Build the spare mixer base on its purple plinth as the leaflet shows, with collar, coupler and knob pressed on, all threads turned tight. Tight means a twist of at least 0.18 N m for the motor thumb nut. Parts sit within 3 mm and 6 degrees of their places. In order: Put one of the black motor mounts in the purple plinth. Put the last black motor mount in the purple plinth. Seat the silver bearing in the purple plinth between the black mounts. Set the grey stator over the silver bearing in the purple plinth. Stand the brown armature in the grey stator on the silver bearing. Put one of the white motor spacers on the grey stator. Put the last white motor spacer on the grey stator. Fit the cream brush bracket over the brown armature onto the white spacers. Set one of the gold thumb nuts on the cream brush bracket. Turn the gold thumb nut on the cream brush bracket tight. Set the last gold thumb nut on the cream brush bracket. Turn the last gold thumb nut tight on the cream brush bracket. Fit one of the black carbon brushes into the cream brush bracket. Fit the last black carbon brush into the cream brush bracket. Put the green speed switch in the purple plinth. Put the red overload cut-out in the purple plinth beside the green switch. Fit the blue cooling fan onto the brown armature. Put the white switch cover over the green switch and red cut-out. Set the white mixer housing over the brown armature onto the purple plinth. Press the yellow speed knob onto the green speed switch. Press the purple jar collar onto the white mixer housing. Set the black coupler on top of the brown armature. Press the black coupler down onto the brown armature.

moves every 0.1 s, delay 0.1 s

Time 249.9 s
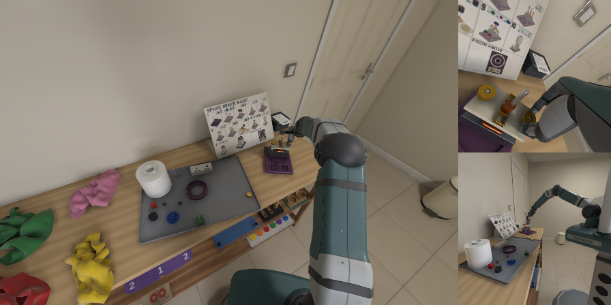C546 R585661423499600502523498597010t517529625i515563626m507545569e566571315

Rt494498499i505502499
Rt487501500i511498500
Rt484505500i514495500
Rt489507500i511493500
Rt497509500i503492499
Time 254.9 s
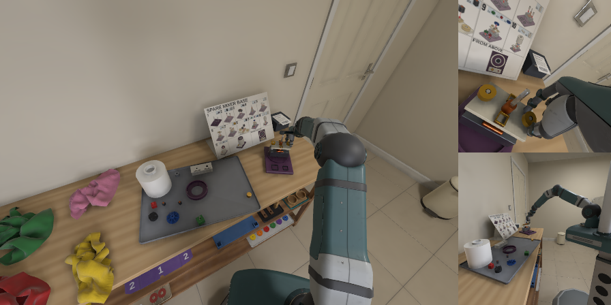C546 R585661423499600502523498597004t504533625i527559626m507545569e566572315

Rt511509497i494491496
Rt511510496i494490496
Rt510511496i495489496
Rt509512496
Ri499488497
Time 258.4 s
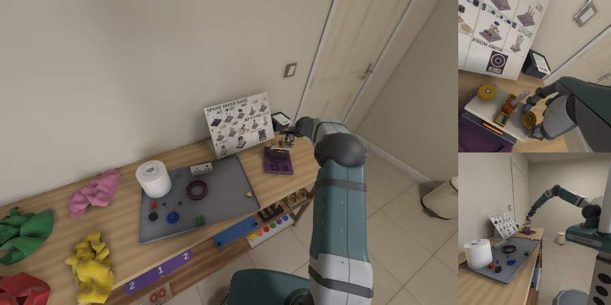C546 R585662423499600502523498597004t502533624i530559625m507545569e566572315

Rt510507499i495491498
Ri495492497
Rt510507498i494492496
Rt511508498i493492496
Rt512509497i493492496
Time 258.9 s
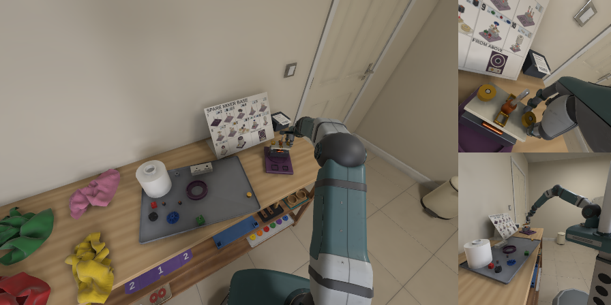C546 R585662423499600502523498597004t505533624i526559626m507545569e566572315

Rt512510497i494491497
Rt511511497i495489497
Rt510513497
Rt508513496
Rt503499499i499501499
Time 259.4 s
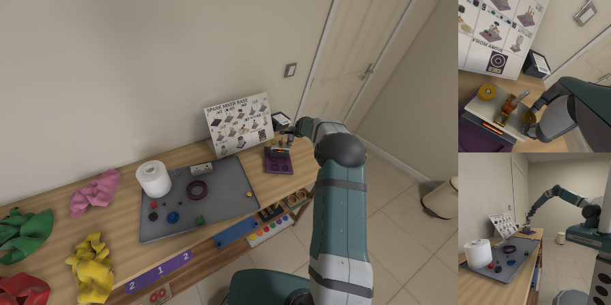C546 R585662423499600502523498597010t515529625i516563626m507545569e566572315

Rt502496499i499504499
Rt500496500
Rt494498500i505502500
Rt487502500i511499500
Rt485506500i515495500
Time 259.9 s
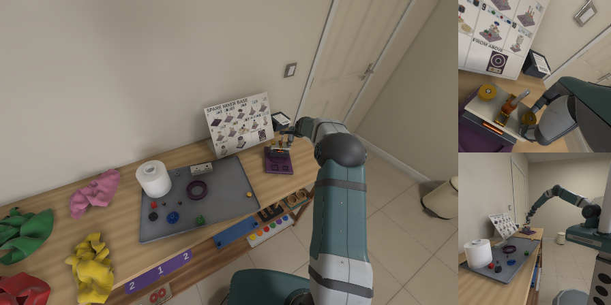C546 R585662423499600502523498597016t517525624i515567625m507545569e566572315

Rt489507500i511493500
Rt497508500i503492500
Rt505511499i496489498
Rt509512499i493488497
Rt510508499i494491497
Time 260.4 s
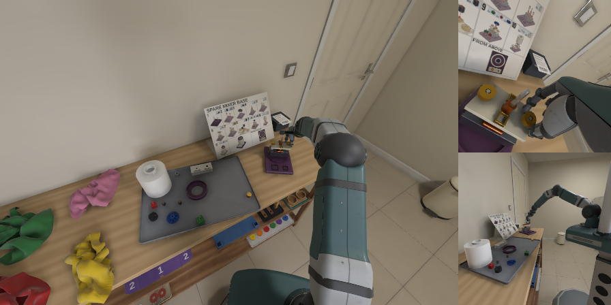C546 R585662423499600502523498597003t502534625i529558626m507545569e566572315

Rt510508499
Rt510508498i495491497
Rt511508497i495491496
Rt512509497i494491496
Rt512510497i494490496
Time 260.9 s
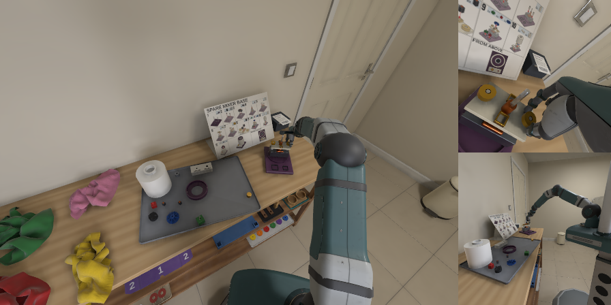C546 R585662423499600502523498597005t506532625i526560626m507545569e566572315

Rt512511497i494490496
Ri495489496
Rt509513496
Rt504500500i498500500
Rt502497499i499503500
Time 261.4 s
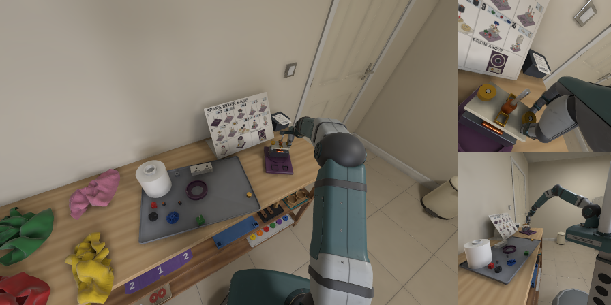C546 R585662423499600502523498597010t516529625i516563626m507545569e566572315

Rt501496500i500504500
R500500500t497497500i503503500
Rt490500500i509500500
Rt485504500i513496500
Rt486507500i512494500
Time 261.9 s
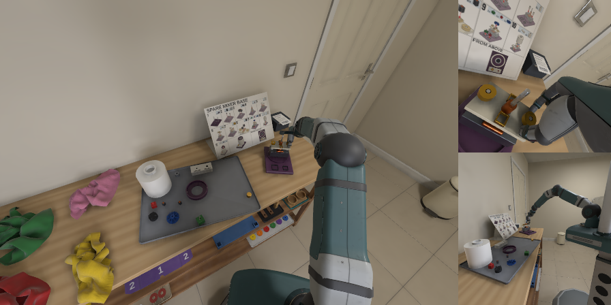C546 R585662423499600502523498597016t513525625i519567626m507545569e566572315

Rt494508499i506493499
Rt503510499i499490498
Rt508512499i494488497
Rt510508500
hold
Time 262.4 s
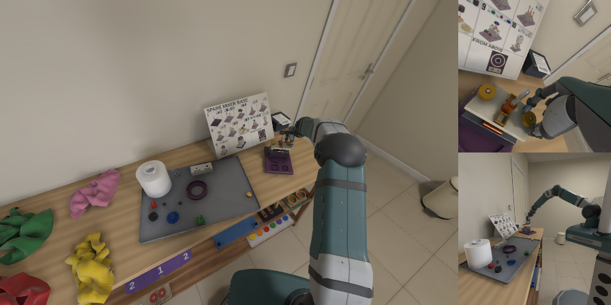C546 R585662423499600502523498597002t503535624i529558625m507545569e566572315

Rt509507499
Ri496492497
Rt508508498i495492497
hold
Rt509509498
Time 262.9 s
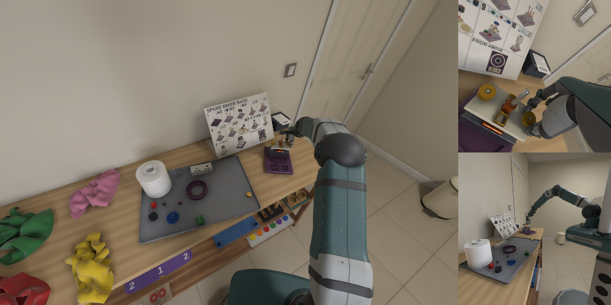C546 R585662423499600502523498597004t505533625i527559626m507545569e566572315

hold
Ri497491497
Rt506511497i497490496
Rt503507498i498494497
Rt499500499i501501499
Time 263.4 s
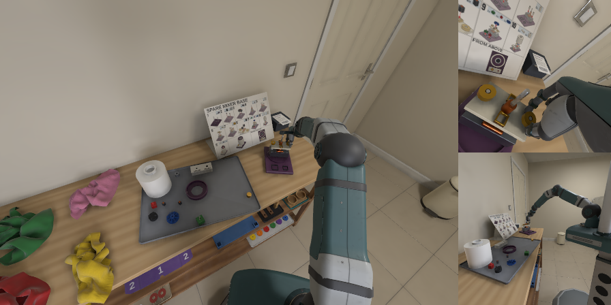C546 R585662423499600502523498597006t507532625i525560626m507545569e566572315

Rt498496500i503504500
Rt500496500i501505500
Rt504495500i496505500
Rt508496500i491504500
Rt510497500i490502500
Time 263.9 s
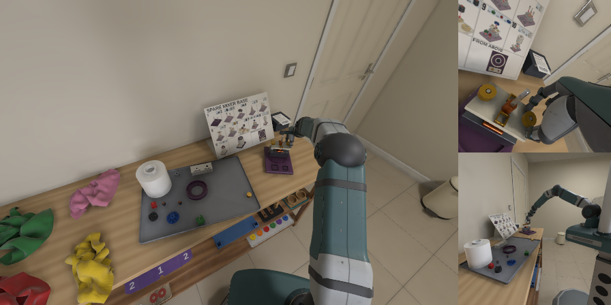C546 R585662423499600502523498597013t506528624i525565625m507545569e566572315

Rt499501500i501500500
Rt501500500i499501500m500499503
Rt502500500i497501500m499499504
Rt504502500m499499504
Rt502505500i498496500
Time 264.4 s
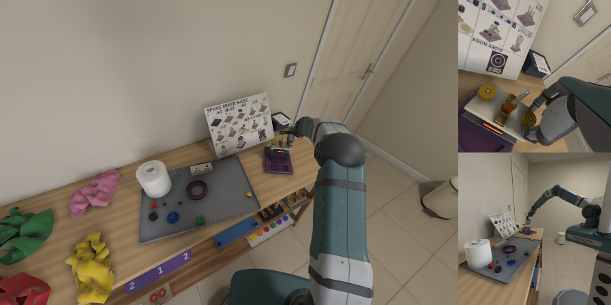C546 R585662423499600502523498597015t513526624i518568626m506544572e566572315

Ri499495500m500500501
Rt501500500i500494500
Rt500499500i500494500
Rt500504499i500496499
Rt501509498i501493498m500500498
Rt501513497i502490497m500500497
Ri502490497m500500497
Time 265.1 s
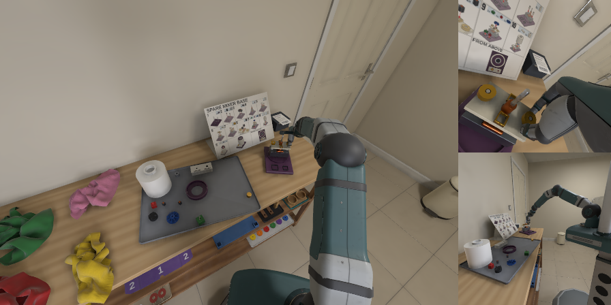C546 R585662423499600502523498597010t515529624i515563626m506544572e566572315

Rt501512497i502489496m500500497
Rm500500497
Ri501489497m500500497
hold
Rm500500497
hold
Rm500500497
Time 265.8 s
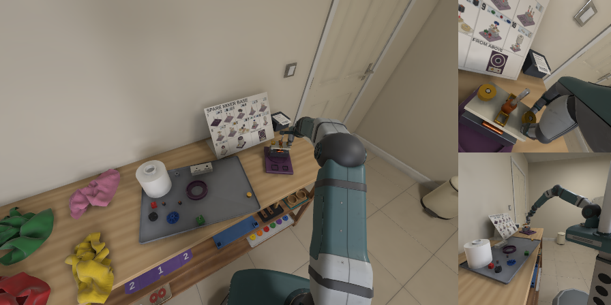C546 R585662423499600502523498597009t515529624i515563626m506544567e566572315

hold
Rm500501497
hold
hold
hold
hold
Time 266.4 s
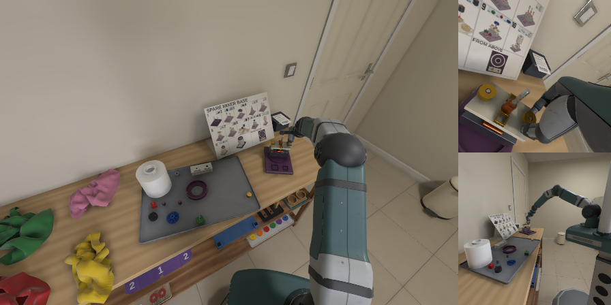C546 R585662423499600502523498597010t515529624i515563626m506545563e566572315

hold
Rt501509498i502491498m500500501
Rt500499500i500501500m500500502
Rt499495500i500505500m500500503
Rt496496500i504504500
Rt490500500i510500500m500500502
Rt486505500i513495500m500500502
Rt487507500i511493500
Rt495508499i504493499m500500502
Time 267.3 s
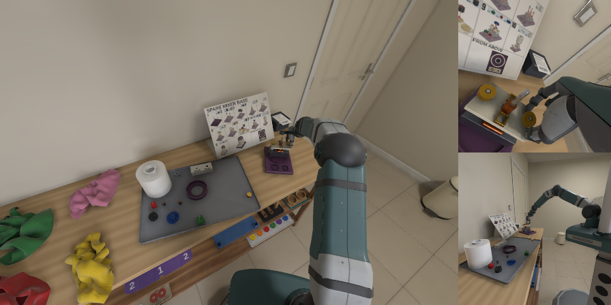C546 R585662423499600502523498597011t503528625i528564626m506545567e566572315

Rt504510499i498490498
Rt510512499i494488497
Rt510507500i494491498
Rt510507499
Ri495492497
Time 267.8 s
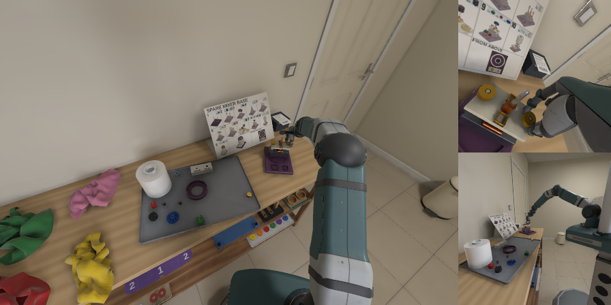C546 R585662423499600502523498597002t503535625i527558626m506545568e566572315

Rt510507498i495492496m500500501
Rt511508498i494492496
Rt512508497i494491496
Rt512509497i494491496
Rt511511497
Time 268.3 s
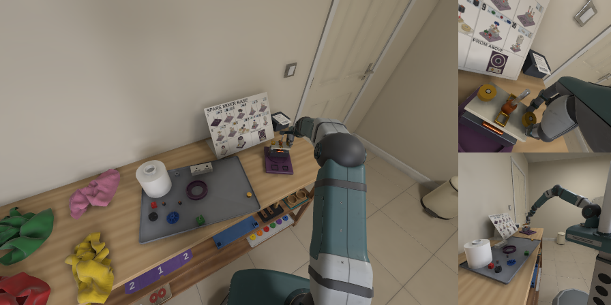C546 R585662423499600502523498597008t508531624i521562626m506545569e566572315

Rt510512497i497489497
Rt504500500i497500500
Rt503498500i498502500
Rt502496500i500504500
Rt499497500i502503500
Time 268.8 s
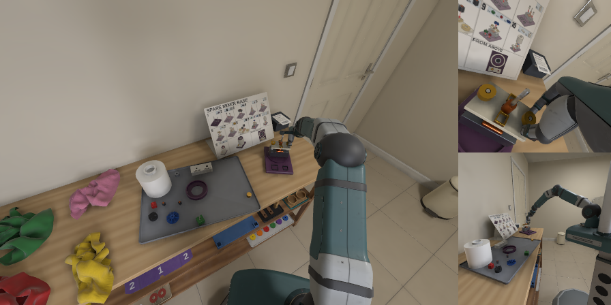C546 R585662423499600502523498597013t514527625i515565626m506545569e566572315

Rt493500500i508501500
Rt487504500i512497500
Rt487507500i513493500
Rt492508499i507493499
Rt500509499i500491498
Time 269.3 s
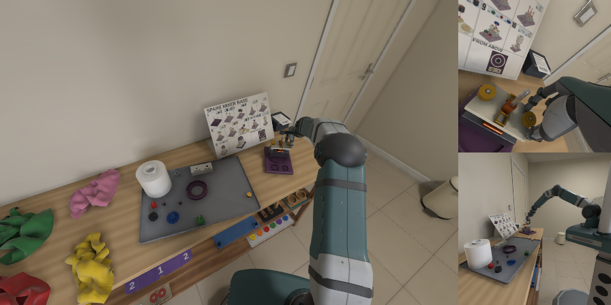C546 R585662423499600502523498597009t501530625i530563626m506545569e566572315

Rt507511499i495489497
Rt509511499i494488497
Rt510507500i494491498
Rt510507499
Rt510507498i494492496
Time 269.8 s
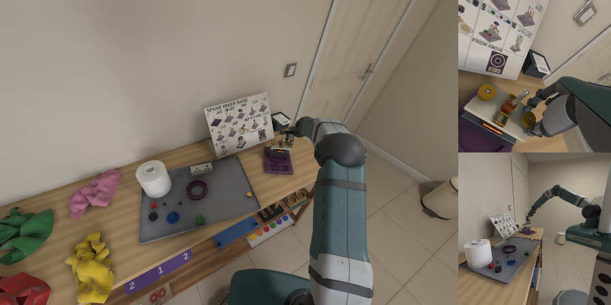C546 R585661423499600502523498597003t503534625i527559626m506545569e566572315

Rt511508498
Rt511509497i494491496
Rt512510497i494491496
Rt512511497
Rt511512497i496489497
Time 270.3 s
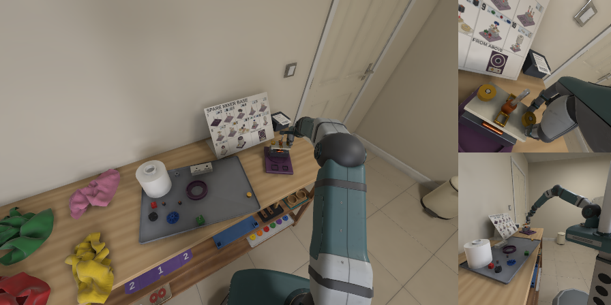C546 R585662423499600502523498597009t508530625i520563626m506545569e566572315

hold
Rt504498500i498501500
Rt502495499i499504499
Rt501496499i501504499
Rt496498500i505502500
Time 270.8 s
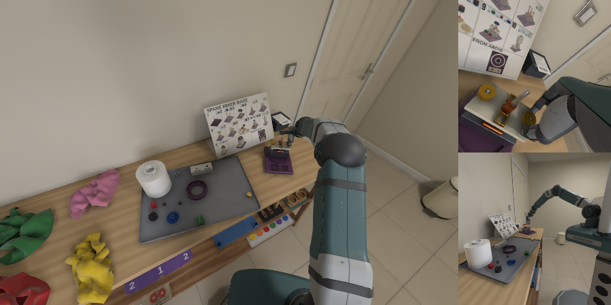C546 R585662423499600502523498597014t514526624i515566625m506545569e566572315

Rt489502500i510498500
Rt486506500i513494500
Rt489508500i510493500
Rt497509500i503492500
Rt505511499i497490498
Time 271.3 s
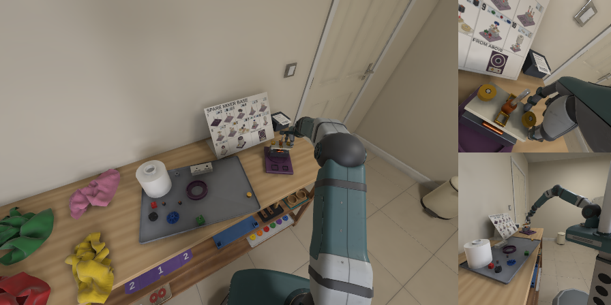C546 R585662423499600502523498597007t499531625i530562626m506545569e566572315

Rt510512499i494488497
Rt511507499i495491497
Ri495492497
Ri494492497
Rt511507499
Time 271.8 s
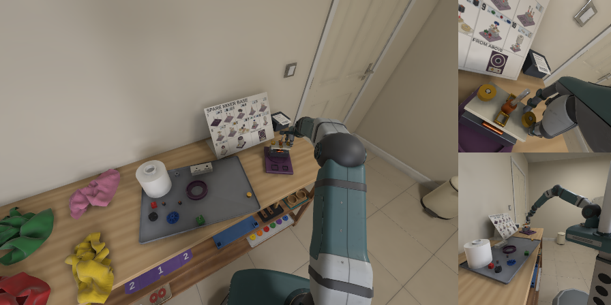C546 R585662423499600502523498597002t503534624i527559626m506545569e566572315

Rt512507498i494492496
Rt513508497i494491496
Rt513509497i494491496
Rt512510497i495490496
Rt511511497i497489497
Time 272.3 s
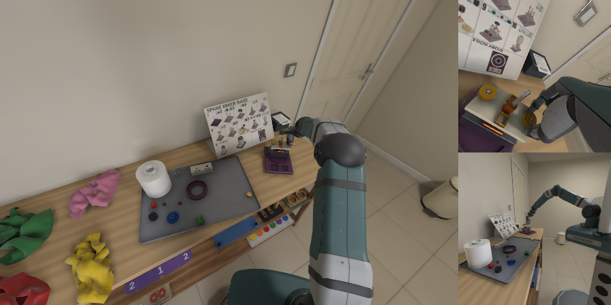C546 R585662423499600502523498597008t508530624i519562626m506545569e566572315

Rt507499500i497501500
Rt506496500i498504500
Rt506495500i499505499
Rt500498500i503503500
Rt492501500i509500500
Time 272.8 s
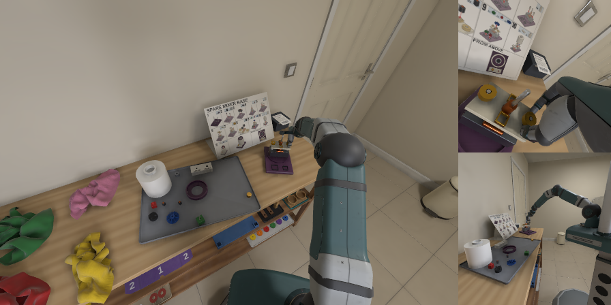C546 R585662423499600502523498597015t514526624i515566626m506545569e566572315

Rt487505500i513495500
Rt487507500i512493500
Rt494508500i506492500
Rt502509500i499491499
Rt508511499i494488497
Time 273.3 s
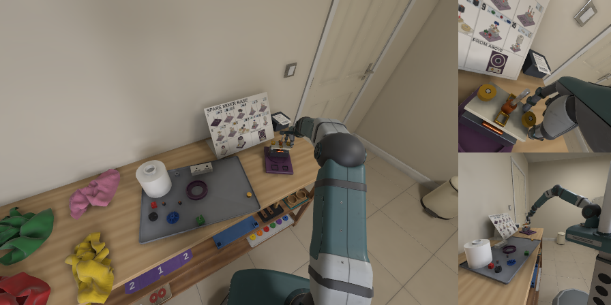C546 R585662423499600502523498597005t500533624i531560626m506545569e566572315

Rt509511498i493489496
Rt510507499i494491497
Rt510507499
Rt511507499i495492497
Rt511508498i494492496
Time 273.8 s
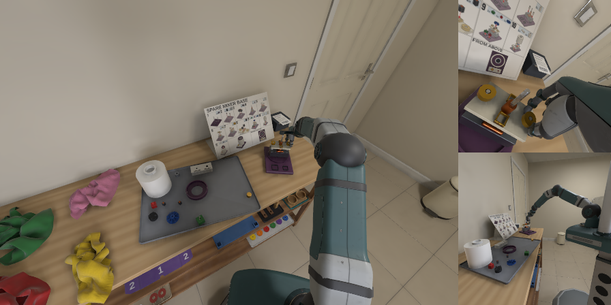C546 R585662423499600502523498597003t503534624i527559626m506545569e566572315

Rt512508498i493491496
Rt513509497i494491496
Rt513509497i495490496
Rt514510497i497490497
hold
